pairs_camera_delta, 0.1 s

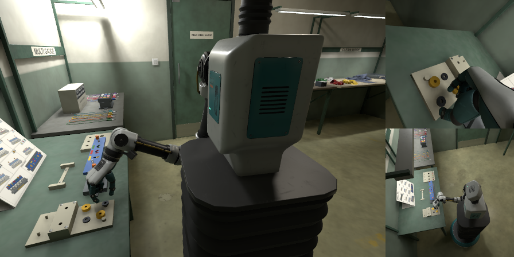R -325 247 711, 0 93 37, -67 28 -69, 22, tips 15 21 125, 15 72 125, 7 44 74, -10 40 66, -21 39 59. Base. Camera 555, 0 -93 -38

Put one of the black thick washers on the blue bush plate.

position x=-1 y=+8 z=+3 grip=+1 thumb thumb_x=+0 thumb_y=+0 thumb_z=+0 index index_x=+0 index_y=+0 index_z=+0 middle middle_x=+0 middle_y=+0 middle_z=+0 ring ring_x=+0 ring_y=+0 ring_z=+0 little little_x=+0 little_y=+0 little_z=+0 | base forward=+0 left=+0 turn_left=+0.0
